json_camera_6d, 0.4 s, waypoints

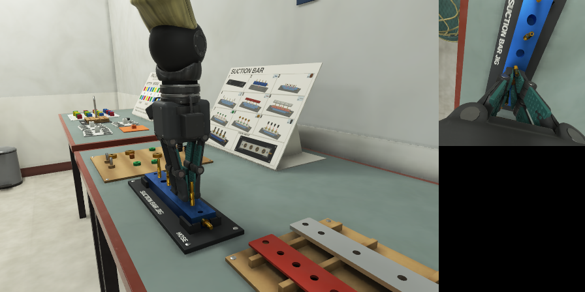R -59 69 501, 2 97 24, 86 -14 50, 8. Camera 1019, -2 -97 -24
{"arm": {"position": [-0.059, 0.069, 0.501], "rotation": [-0.516, -0.194, 0.834, 0.856, -0.140, 0.497], "gripper": 0.008}}

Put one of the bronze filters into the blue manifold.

{"arm": {"position": [-0.060, 0.066, 0.499], "rotation": [-0.515, -0.194, 0.835, 0.857, -0.140, 0.497], "gripper": 0.000}}
